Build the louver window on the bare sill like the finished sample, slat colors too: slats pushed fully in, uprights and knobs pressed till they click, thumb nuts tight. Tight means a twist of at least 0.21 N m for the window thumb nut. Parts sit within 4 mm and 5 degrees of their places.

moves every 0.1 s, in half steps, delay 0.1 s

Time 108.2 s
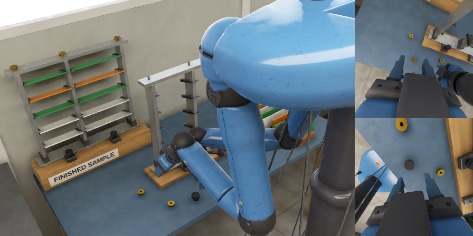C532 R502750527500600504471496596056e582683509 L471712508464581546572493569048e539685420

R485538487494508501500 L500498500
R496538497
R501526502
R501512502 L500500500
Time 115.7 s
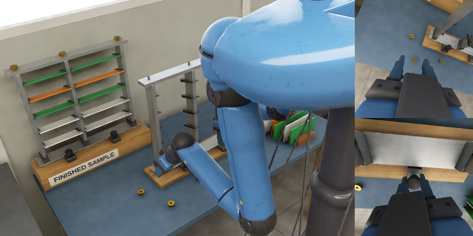C532 R536753603500600500564500577032e583675541 L471712508464581546572493569048e540685420

R500508500
R500510500
R500512500
R500516500
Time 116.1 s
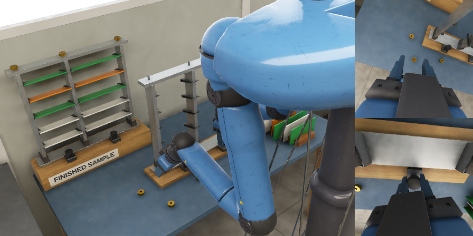C532 R536754603500600500564500577032e582674542 L471712508464581546572493569048e540685420

R502520499500500500500
R502524499
R499504503
R500502500
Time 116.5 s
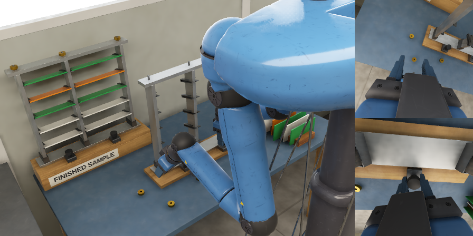C532 R536754603500600501564500577032e582673542 L471712507464581546572493569048e540685420

R498502501
hold
hold
R498496501
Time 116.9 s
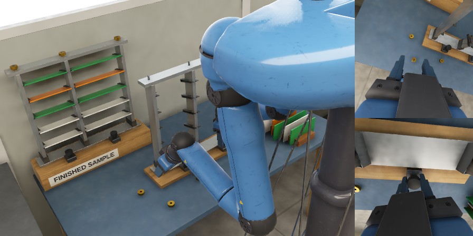C532 R536755603500600500564500577032e582674542 L471712508464581546572493569048e540685420

hold
R499496498
R499494498
R502490499
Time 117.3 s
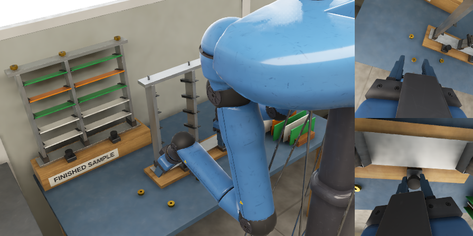C532 R536755603500600500564500577032e582674541 L471712508464581546572493569048e540685420

R502486499
R502490499
hold
hold
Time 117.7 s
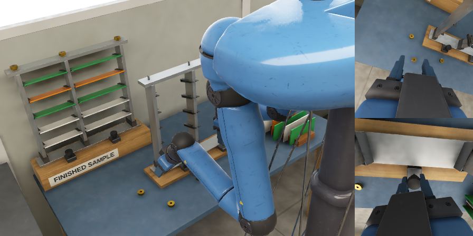C532 R536752603500600500564500577032e583675541 L471712508464581546572493569048e540685420

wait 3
R500500500
R498502501
R499504503
R500504500
R500506500
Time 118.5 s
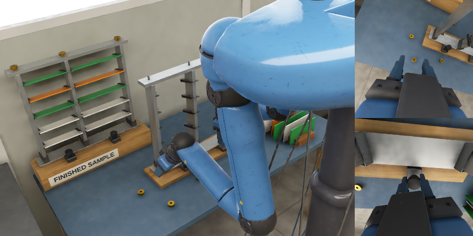C532 R536753603500600500564500577032e583674541 L471712508464581546572493569048e540685420

R500508500
R500508500
R502510499
R502514499
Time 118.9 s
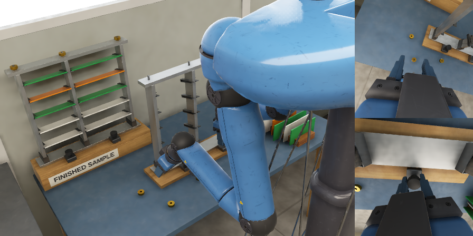C532 R536754603500600500564500577032e582674542 L471712508464581546572493569048e540685420

R500500500
hold
hold
hold
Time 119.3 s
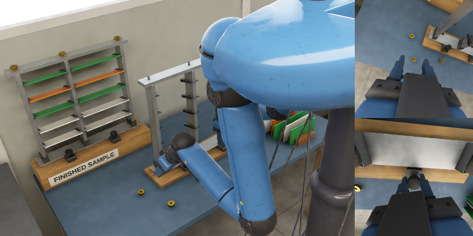C532 R536754603500600500564500577032e582674542 L471712508464581546572493569048e540685420

hold
hold
R502502499
R502504499
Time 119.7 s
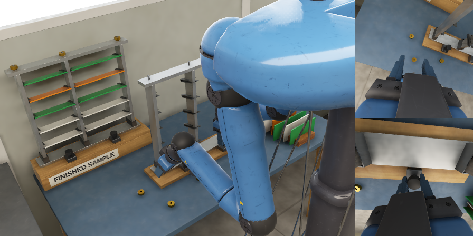C532 R536754603500600500564500577032e582674542 L471712508464581546572493569048e540685420

R500506500
R500504500
R500504500
R500506500
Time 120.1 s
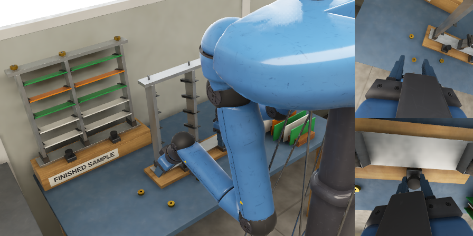C532 R536755603500600500564500577032e582674542 L471712508464581546572493569048e540685420

R500506500
R500506500
R500506500
R500506500
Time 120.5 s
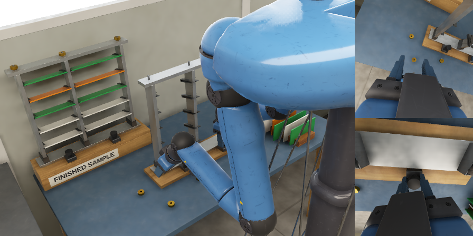C532 R536757603500600500564500577032e582674542 L471712508464581546572493569048e540685420

R500508500
hold
hold
R502506499
hold
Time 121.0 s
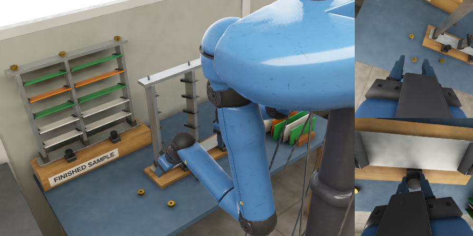C532 R536757603500600500564500577032e582673542 L471712508464581546572493569048e540685420

hold
R499506498
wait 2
R498506501
R499508503
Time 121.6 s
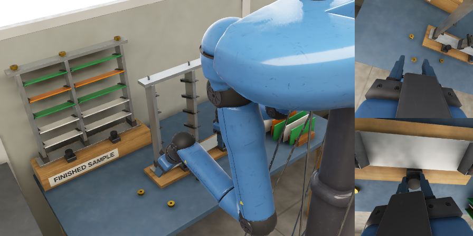C532 R536757603500600501564500577032e582674542 L471712508464581546572493569048e540685420

R501506502
R502506504
hold
R504506503
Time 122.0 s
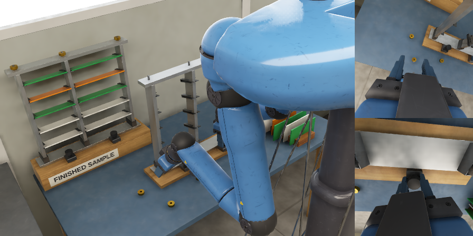C532 R536757603500600500564500577032e582673543 L471712508464581546572493569048e540685420

R505506502
hold
R504506500
R506506499
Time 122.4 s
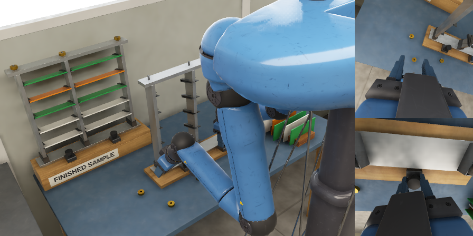C532 R536757603499600500564500577032e582674542 L471712508464581546572493569048e540685420

R505506497
R503508496
hold
R502508495
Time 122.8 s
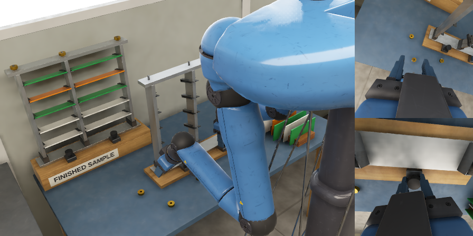C532 R536757603499600501564500577032e582674542 L471712508464581546572493569048e540685420

R500508496
R499508494
R498508496
R496508497
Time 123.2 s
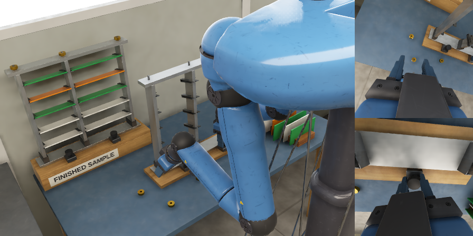C532 R536757603500600501564500577032e582674542 L471712508464581546572493569048e540685420

R497506499
R496506502
R495508503
R495506503
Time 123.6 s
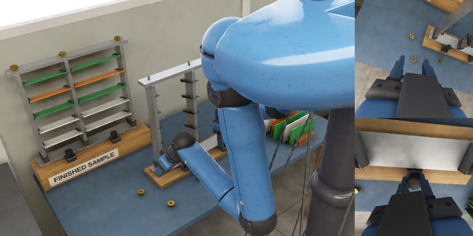C532 R536757603500600500564500577032e582673542 L471712508464581546572493569048e540685420

R496506506
hold
R495506509
R496504511
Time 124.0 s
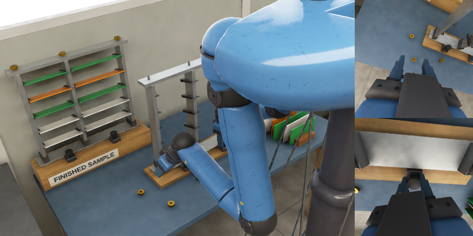C532 R536757603500600500564500577032e581673543 L471712507464581546572493569048e540685420

R498504510
R501504506
R502504504
R503504501
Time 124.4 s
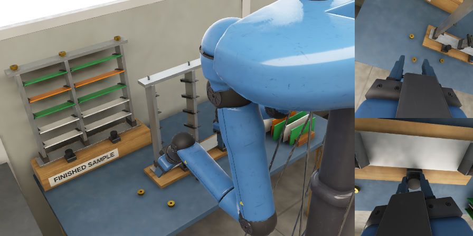C532 R536757603500600500564500577032e581673543 L471712508464581546572493569048e540685420

R504504498
R503506496
hold
R503506496
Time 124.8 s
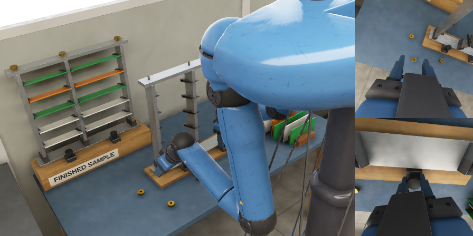C532 R536757603499600501564500577032e582674542 L471712508464581546572493569048e540685420

hold
R505508496
hold
R506508495
R508508494
hold
